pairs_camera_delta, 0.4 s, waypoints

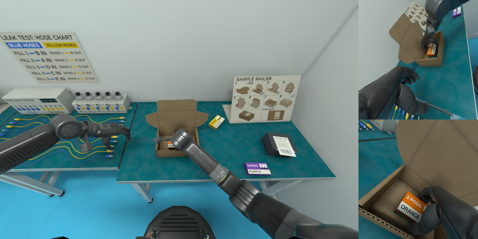R -10 134 737, 0 67 74, -4 -74 67, 72, tips 16 3 124, 21 90 126, 4 90 126, -12 90 122, -28 91 108. L -278 108 605, 0 67 75, -74 50 -44, 68, tips 15 -6 125, 21 -88 126, 4 -89 126, -13 -89 122, -28 -91 109. Base. Head 0 47. Camera 676, 0 -67 -74

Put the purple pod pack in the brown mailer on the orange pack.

R: position x=+0 y=-5 z=-6 grip=+9 thumb thumb_x=-1 thumb_y=-5 thumb_z=+0 index index_x=+0 index_y=+4 index_z=+0 middle middle_x=+0 middle_y=+5 middle_z=+0 ring ring_x=+0 ring_y=+5 ring_z=+0 little little_x=+0 little_y=+4 little_z=-2 | L: position x=+0 y=+0 z=+0 grip=-1 thumb thumb_x=+0 thumb_y=+0 thumb_z=+0 index index_x=+0 index_y=-1 index_z=+0 middle middle_x=+0 middle_y=+0 middle_z=+0 ring ring_x=+0 ring_y=+0 ring_z=+0 little little_x=+0 little_y=+0 little_z=+0 | base forward=+0 left=+0 turn_left=+0.0
